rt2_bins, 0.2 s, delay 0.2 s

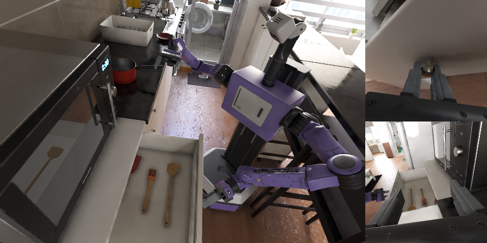R 421 -350 377, 80 59 -13, 60 -80 4, 85. L 591 177 63, 89 -21 -40, -45 -48 -75, 21. Camera 952 324 856, -52 -50 -69, -76 64 12

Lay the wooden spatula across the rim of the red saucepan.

0 145 156 112 119 139 130 37 128 128 128 128 128 128 255
